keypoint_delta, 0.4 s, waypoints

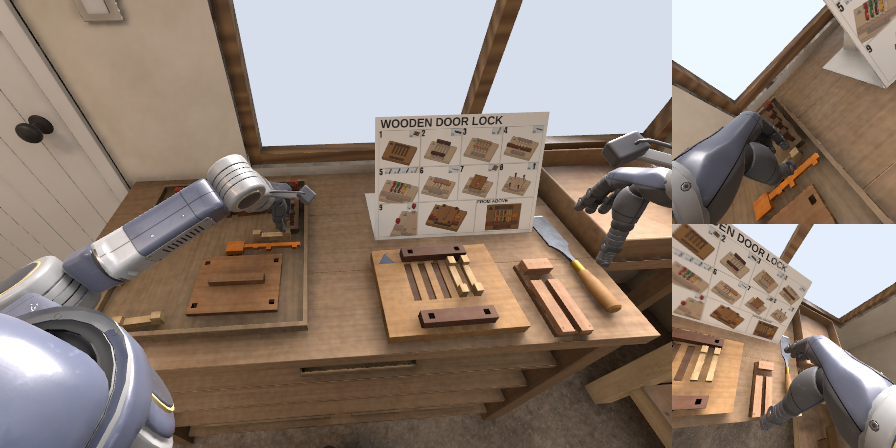R 393 321 306, 0 100 0, 34 0 94, 96, tips 15 -12 123, 21 106 124, 4 106 125, -13 107 122, -28 104 102. L -121 478 480, 1 100 4, -14 4 -99, 9, tips 15 -30 124, 15 -64 126, 7 -43 74, -10 -40 66, -21 -40 59. Base. Head 20 45. Camera 571, 0 71 70, 100 0 0

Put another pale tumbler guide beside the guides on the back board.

R500500500 L428519521502500506492500497t500500500i500500500m500500500r500500499l500500499 B500500500
